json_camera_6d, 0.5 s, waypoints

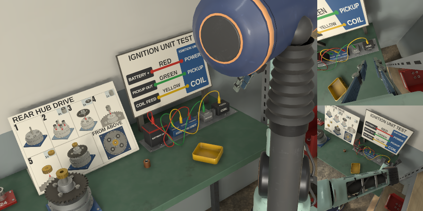R 335 -82 1443, -14 60 79, 85 -34 41, 27. Base. Camera 861, -12 -87 -49
{"arm": {"position": [0.335, -0.082, 1.443], "rotation": [-0.513, -0.727, 0.456, 0.846, -0.340, 0.411], "gripper": 0.027}, "base": [0.000, 0.000, 0.000]}

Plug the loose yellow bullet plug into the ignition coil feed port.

{"done": true}
